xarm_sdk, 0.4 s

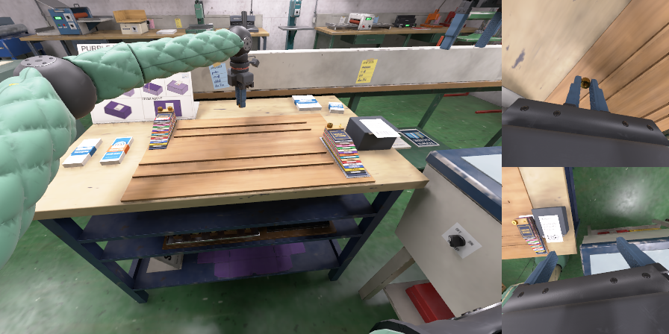R 599 -718 308, 0 0 -100, 0 -100 0, 110. L 893 -168 81, 1 0 -100, -93 -36 -1, 17. Camera 144 -27 400, 74 -18 -65, -24 -97 0
right.set_servo_cartesian([598.6, -718.3, 308.3, -179.9, 0.1, 0.0])
right.set_gripper_position(850)
left.set_servo_cartesian([892.9, -168.1, 81.3, -179.6, 0.1, -69.0])
left.set_gripper_position(132)

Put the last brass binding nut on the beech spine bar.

right.set_servo_cartesian([598.9, -718.7, 308.1, -179.8, 0.1, 0.0])
left.set_servo_cartesian([849.7, -224.2, 98.2, -179.6, 0.3, -42.5])
left.set_gripper_position(105)
